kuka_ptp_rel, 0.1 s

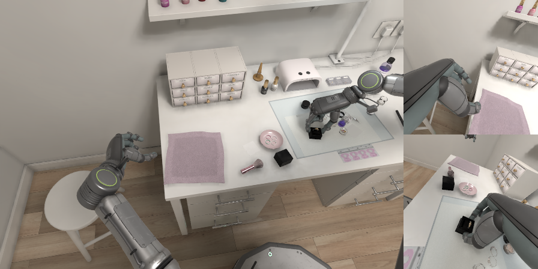R joints -25 53 92 95 -48 -54, 304 -544 23, -10 21 -97, 88 48 1, 21, tips 17 29 147, 18 82 149, 8 53 74, -12 51 66, -26 50 60. L joints 34 -4 67 42 -61 5, 727 -44 152, -16 -69 -71, -97 24 -1, 38, tips 18 -17 148, 18 -93 149, 8 -52 88, -12 -48 79, -25 -46 71. Torso joints 843. Camera 341 170 818, 33 -45 -83, -81 -59 -1

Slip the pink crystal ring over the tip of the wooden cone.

R: GRIP(21.6)
R: SET_thumb({thumb_x 0.0, thumb_y -1.1, thumb_z -0.9})
R: SET_index({index_x 0.0, index_y 2.3, index_z 0.1})
L: GRIP(37.8)
